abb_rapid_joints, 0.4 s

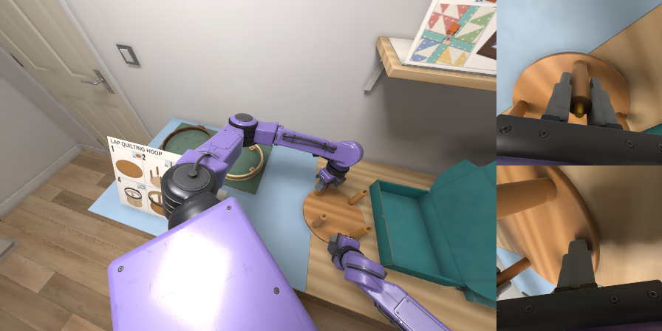R joints 76 32 69 116 -132 -60 -7, 434 17 877, 44 38 -81, -61 -54 -58, 0. L joints 70 43 100 94 -71 -105 -12, 525 188 932, 0 0 -100, 100 -10 0, 24. Torso joints 825. Base. Head 58 54. Camera 88 63 1532, 31 51 -80, 85 -52 0
T_ROB_R: MoveAbsJ [76.4,31.7,68.9,116.1,-132.4,-59.9,-7.1], vmax, fine, tool0;
T_ROB_R: g_MoveTo 0.0;
T_ROB_L: MoveAbsJ [70.2,43.3,99.5,94.0,-71.3,-105.4,-12.4], vmax, fine, tool0;
T_ROB_L: g_MoveTo 23.9;
Set_torso [824.9];
Set_base [0.0,0.0,0.0];
Set_head [58.3,53.6];

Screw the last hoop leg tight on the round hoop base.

T_ROB_R: MoveAbsJ [76.2,31.5,68.6,115.4,-132.2,-59.6,-7.4], vmax, fine, tool0;
T_ROB_R: g_MoveTo 0.2;
T_ROB_L: MoveAbsJ [66.1,42.6,104.7,93.8,-72.7,-108.6,-67.7], vmax, fine, tool0;
T_ROB_L: g_MoveTo 0.0;
